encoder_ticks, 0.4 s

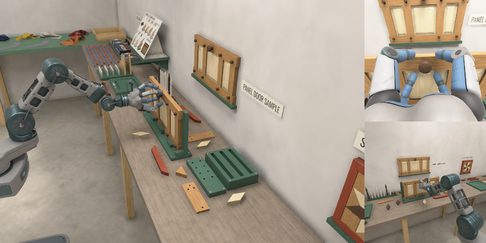R joints -42 26 36 105 16 -50 149, 825 217 239, 100 9 0, 7 -68 -73, 71, tips 0 -45 157, 45 0 158, 0 45 158, -44 0 158. Torso joints 594. Base. Camera 526 -1198 888, 26 84 -49, 96 -29 2
1574,2349,2458,3242,2225,1477,3747,71,0,-45,157,45,0,158,0,45,158,-44,0,158,594,0,0,2048

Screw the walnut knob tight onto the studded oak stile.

1551,2371,2427,3301,2236,1450,3760,70,0,-45,157,45,0,158,0,45,158,-45,0,158,594,0,0,2048
